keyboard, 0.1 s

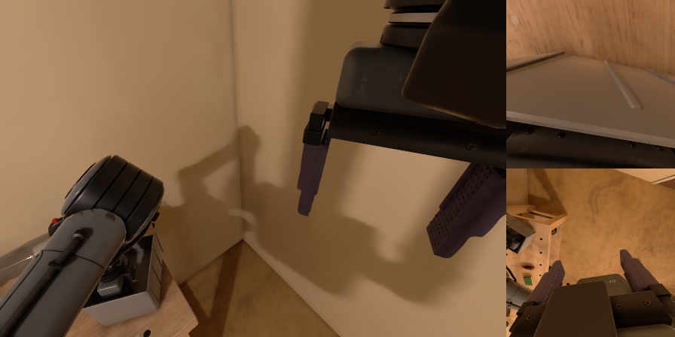R 99 134 122, 0 100 0, 92 0 -39, 94. L -382 677 292, 0 100 -4, -28 4 96, 8. Base. Camera 1577, 0 58 81, 100 0 0

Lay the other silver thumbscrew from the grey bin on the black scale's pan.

L> r16 w1 x8
